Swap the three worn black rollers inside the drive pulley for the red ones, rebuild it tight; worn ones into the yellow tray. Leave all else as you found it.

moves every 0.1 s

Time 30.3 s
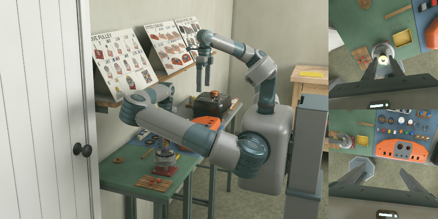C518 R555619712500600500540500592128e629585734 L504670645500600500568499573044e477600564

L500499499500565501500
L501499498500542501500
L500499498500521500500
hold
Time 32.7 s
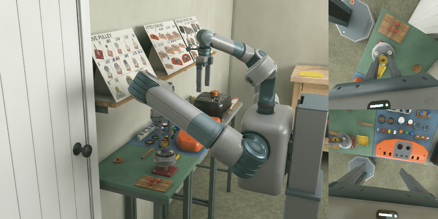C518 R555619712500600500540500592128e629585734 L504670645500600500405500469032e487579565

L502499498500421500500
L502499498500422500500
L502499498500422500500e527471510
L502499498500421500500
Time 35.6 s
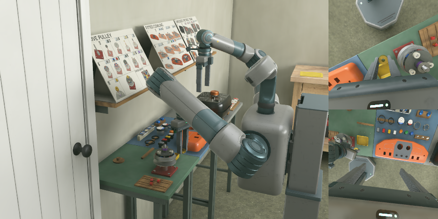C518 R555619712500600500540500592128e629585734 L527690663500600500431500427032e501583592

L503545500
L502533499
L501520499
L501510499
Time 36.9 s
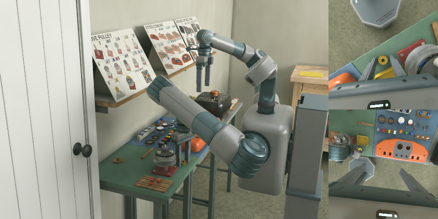C518 R555619712500600500540500592128e629585734 L527704664500600500428500430050e501590597

L501472499
L500458499
L500449498500502500503
L498444497500508500500
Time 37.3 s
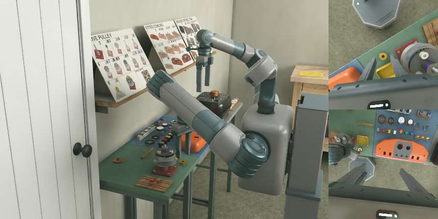C518 R555619712500600500540500592128e629585734 L527691664500600500427500431053e501584593

L495443494500517500508
L489450489500534500500
L484460485500550500509
L480473482499562500500
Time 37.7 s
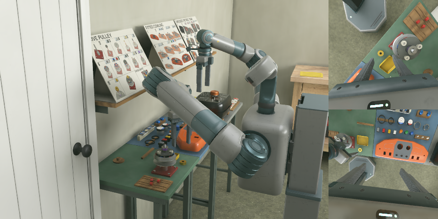C518 R555619712500600500540500592128e629585734 L524675661500600501407500464070e498579585

L478482481499567500508e473517476
L477488480499569500500e474519477
L478491480500570500508
L478492480500570500500
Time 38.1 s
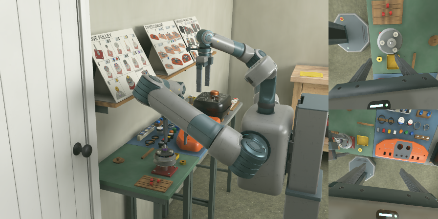C518 R555619712500600500540500592128e629585734 L516671655500600500408500538086e489585577

L478493480500570500508
L477494480500570500500e479521478
L478495480500569500507
L479502480500565501500
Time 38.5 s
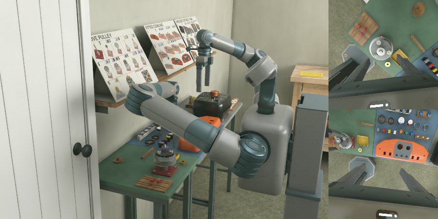C518 R555619712500600500540500592128e629585734 L509670649500600501460500592101e482591569

L481509483500558501500
L486520487499542501500
L492525492499525500500
L497522496500512500500
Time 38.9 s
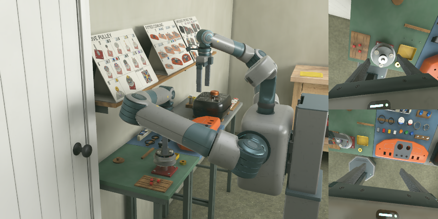C518 R555619712500600500540500592128e629585734 L505675645500600500503500600101e477599565

L500515498500504500500
hold
hold
hold
hold
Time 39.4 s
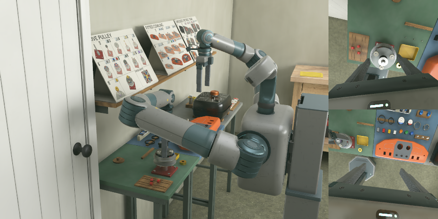C518 R555619712500600500540500592128e629585734 L505679645500600500506500600101e477602565

L500500499
L500501499
hold
hold
hold
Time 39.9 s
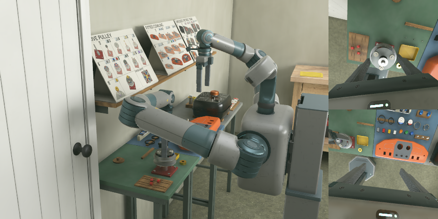C518 R555619712500600500540500592128e629585734 L504679645500600500506500600101e476602565

L501499498500500500460
L501499498500500500460
L501499498500500500460
L501499499500500500490
L500497499500500500490
L500491499500500500490
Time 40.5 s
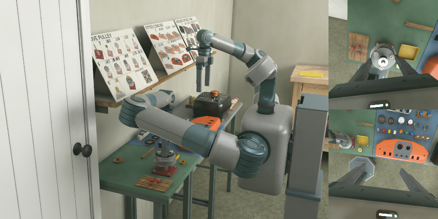C518 R555619712500600500540500592128e629585734 L505679645500600500506500600087e476602565

L500482499
L501471499
L501464498
L499465497e505480495
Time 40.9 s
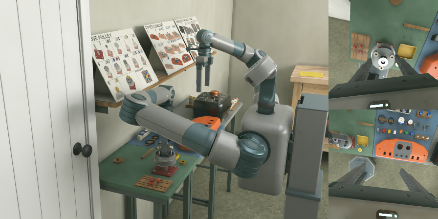C518 R555619712500600500540500592128e629585734 L505672645500600500506500600087e477598565

L495471494
L488482488
L481493481
L472502473
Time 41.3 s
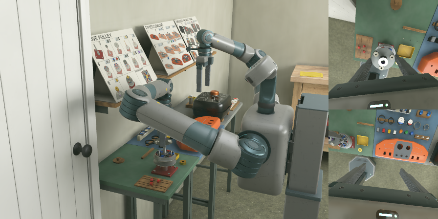C518 R555619712500600500540500592128e629585735 L502665643500600500506500600087e477594561

L466509468
L464517466
L465525468
L470535473
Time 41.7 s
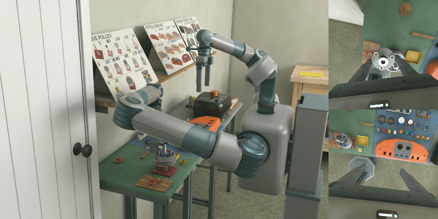C518 R555619712500600500540500592128e629585735 L492669634500600500506500600087e473599549

L476543479e489526480
L483548487e491528489
L488550494e493528497
L492545502
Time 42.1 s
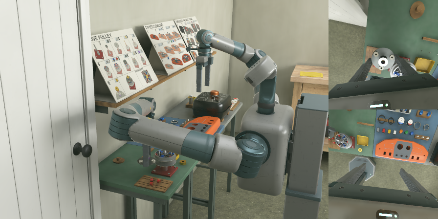C518 R555619712500600500540500592128e629585735 L484683628500600500506500600087e469608545

L492538509
L491525520
L489515530
L486508539
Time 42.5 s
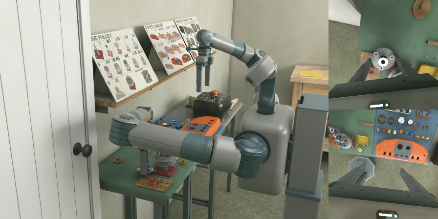C518 R555619712500600500540500592128e629585735 L480695633500600499506501600087e469614550

L486505543
L487507537
L490511528
L494516517
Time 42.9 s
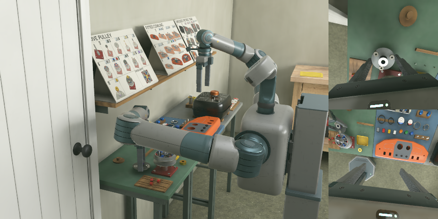C518 R555619712500600500540500592128e629585735 L476698646501600499506501600087e472618562

L497519508
L500516502
L500510500
hold
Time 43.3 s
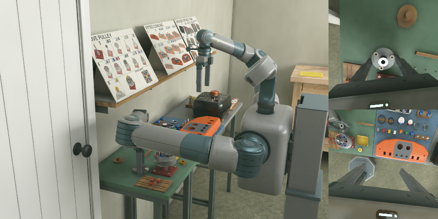C518 R555619712500600500540500592128e629585734 L475704648500600500506500600087e472621564

hold
hold
L500500499500500500514
hold
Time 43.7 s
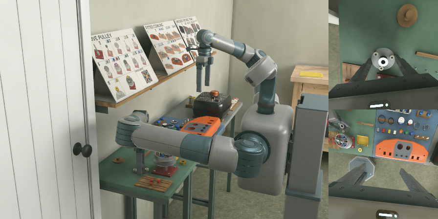C518 R555619712500600500540500592128e629585735 L475704648500600500506500600096e472622564

hold
hold
L501498499501500501500
L500487499502500504500
L501474499503500508500
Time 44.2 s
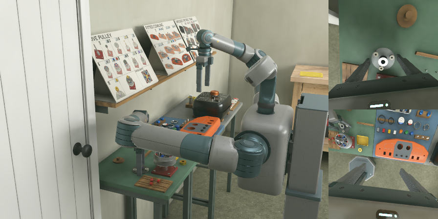C518 R555619712500600500540500592128e629585735 L475704648499600501506499600101e472621564

L511458498504498509500
L525448497503496506504e505460496
L541444495501493501500
L552445494499491497500
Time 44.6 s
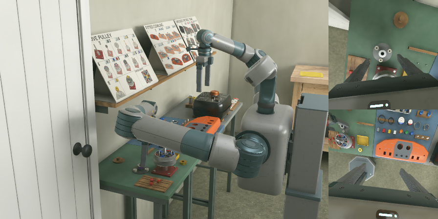C518 R555619712500600500540500592128e629585735 L479692648491600504504496600105e473610562

L559449493498490494500
L559456492497491493503
L551476493498492493500
L538497494498494495500
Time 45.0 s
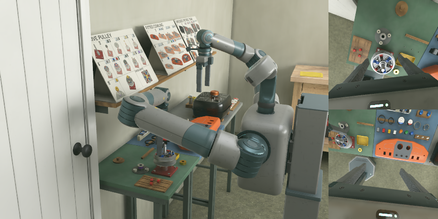C518 R555619712500600500540500592128e629585735 L499675646497600501493498600108e476600564

L523517496
L512526497
L505524498
L502516499
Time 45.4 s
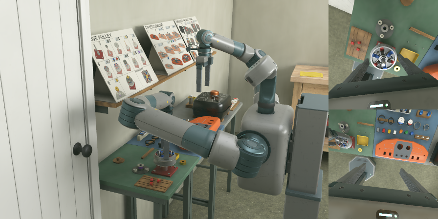C518 R555619712500600500540500592128e629585735 L504682645499600500489500599108e476604565

hold
hold
hold
hold
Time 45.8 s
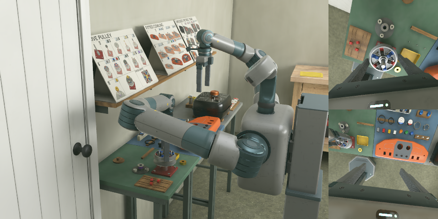C518 R555619712500600500540500592128e629585735 L505684645500600500489500599108e476605566

L500499499500500500460
L500499498500500500460
L500499498500500500460
L501499498500500500490
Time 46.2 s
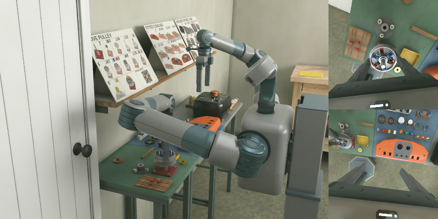C518 R555619712500600500540500592128e629585735 L505684645500600500489500599094e476605566

L501494498500500500490
L501486498500500500490
L500477499e504486499
L500469499
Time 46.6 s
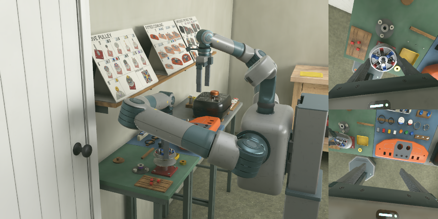C518 R555619712500600500540500592128e629585735 L504680645500600500489500599095e476603565

L500464499
L501457499
L501456501501496501500
L503460505501490502500
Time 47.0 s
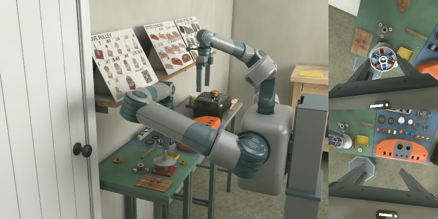C518 R555619712500600500540500592128e629585734 L504667645499600500487500599095e478596564

L506471514504477505500
L509484524507461509500e521471521
L510495532511448512500e526470528
L510502536514441513500e530471533
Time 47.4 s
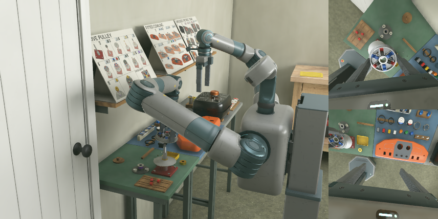C518 R555619712500600500540500592128e629585734 L506663652491599504455492589095e484587569

L507506536518439512500e530476533
L504509534521440510500e530480532
L500512531524441509500
L497515529526442508500
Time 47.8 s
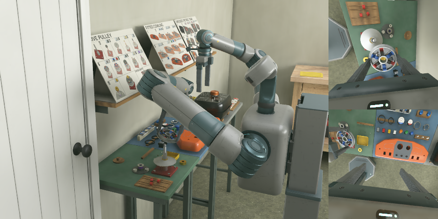C518 R555619712500600500540500592128e629585735 L508666663473595512413470538095e493580580

L494517527528444507500
L492520526530446506500
L489522524533448505500e510519528
L486526523536448504500e494544526
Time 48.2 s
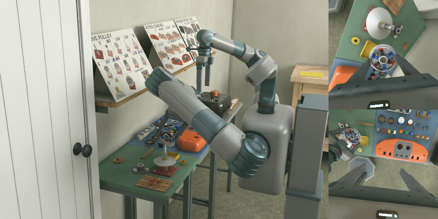C518 R555619712500600500540500592128e629585734 L506672672456588519412462471095e500580589

L484528522539449503500e489555525
L483529522541451501500e492553524
L484525520539456501500
L489518514530468501500
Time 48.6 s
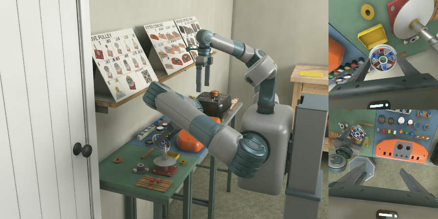C518 R555619712500600500540500592128e629585734 L499683680440576526449489415095e498595596

L494510508519480501500
L497504503510490500500
hold
hold
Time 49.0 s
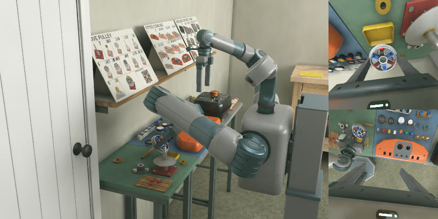C518 R555619712500600500540500592128e629585734 L498685682437572528460500408095e498600599

hold
hold
L500498499503500507500
L500498499506500513500
L501497499508500518500e512510516
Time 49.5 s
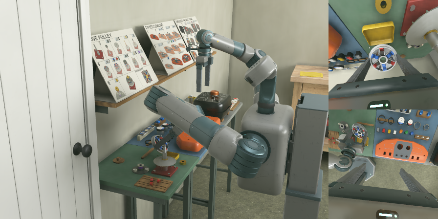C518 R555619712500600500540500592128e629585734 L498685682433568529460500408095e499601600

L501497499508500518500e508519515
L501497499507500516500
L500498499506500514500
L500497498505500511500
